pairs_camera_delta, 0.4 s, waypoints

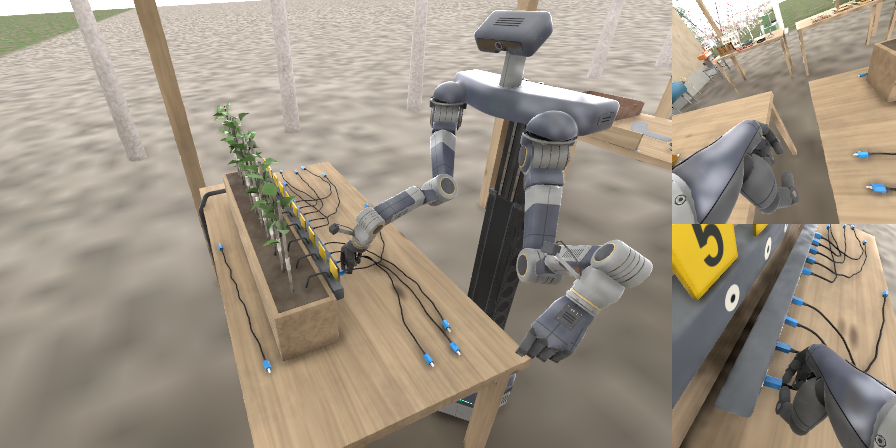R 31 168 1210, -14 97 19, -24 -22 95, 0, tips 16 38 106, 18 59 108, 6 43 74, -10 40 67, -21 39 59. L 391 251 743, -16 69 71, 73 -39 55, 16, tips 17 -25 107, 17 -68 107, 7 -44 74, -10 -40 66, -21 -39 59. Base. Camera 854, -5 -84 -55

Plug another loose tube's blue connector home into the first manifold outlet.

R: position x=-11 y=+2 z=-6 rotation rx=-0.5 ry=-0.2 rz=+0.3 thumb thumb_x=+3 thumb_y=+0 thumb_z=+0 index index_x=+0 index_y=-4 index_z=-2 middle middle_x=+0 middle_y=+0 middle_z=-1 ring ring_x=+0 ring_y=+0 ring_z=-1 little little_x=+0 little_y=+0 little_z=-1 | L: position x=-2 y=+1 z=+0 rotation rx=+0.1 ry=+0.1 rz=-0.1 grip=+1 thumb thumb_x=+0 thumb_y=+0 thumb_z=+0 index index_x=+0 index_y=+0 index_z=+0 middle middle_x=+0 middle_y=+0 middle_z=+0 ring ring_x=+0 ring_y=+0 ring_z=-1 little little_x=+0 little_y=+0 little_z=+0 | base forward=+0 left=+0 turn_left=+0.0
